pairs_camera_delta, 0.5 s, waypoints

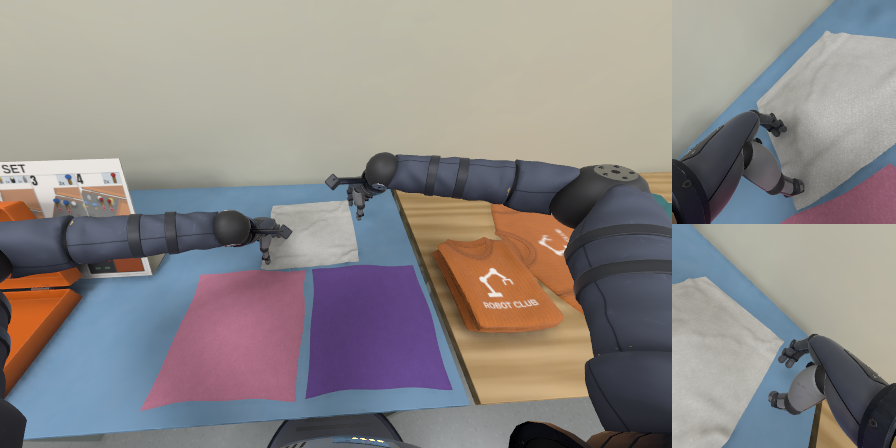R 60 -45 661, 0 69 73, -19 -71 67, 46, tips 15 16 124, 24 78 125, 6 77 125, -9 40 66, -21 39 59. L -188 66 656, 0 68 73, -5 73 -68, 79, tips 15 1 124, 24 -93 125, 6 -93 125, -10 -40 65, -21 -39 59. Base. Head -3 46. Camera 532, 0 -70 -72

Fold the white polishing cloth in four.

R: position x=+0 y=+0 z=+0 grip=+1 thumb thumb_x=+0 thumb_y=+1 thumb_z=+0 index index_x=+0 index_y=+0 index_z=+0 middle middle_x=+0 middle_y=-1 middle_z=+0 ring ring_x=+0 ring_y=+0 ring_z=+0 little little_x=+0 little_y=+0 little_z=+0 | L: position x=-3 y=-31 z=-12 rotation rx=+0.3 ry=+0.0 rz=+0.0 grip=-8 thumb thumb_x=+0 thumb_y=-5 thumb_z=+1 index index_x=+0 index_y=+5 index_z=+1 middle middle_x=+0 middle_y=+4 middle_z=+0 ring ring_x=+0 ring_y=+0 ring_z=+1 little little_x=+0 little_y=+0 little_z=+1 | base forward=+0 left=+0 turn_left=+0.0
